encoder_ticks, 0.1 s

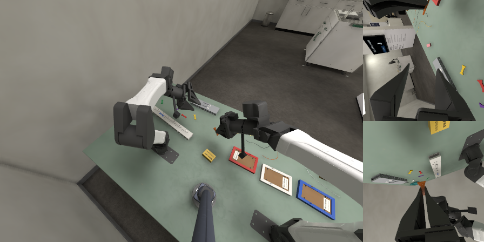R joints 57 2 110 18 70 -9, 253 87 140, 11 78 -62, -97 22 11, 7. L joints -26 -30 131 50 32 19, 285 241 189, 60 -65 -46, -14 49 -86, 58. Camera -101 44 637, 48 36 -80, 60 -80 0
2693,2075,3305,2258,2847,1950,7,1748,1711,3544,2621,2408,2261,58

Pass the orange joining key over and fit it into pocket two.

2664,1989,3402,2167,2808,1977,0,1799,1645,3619,2501,2366,2392,58
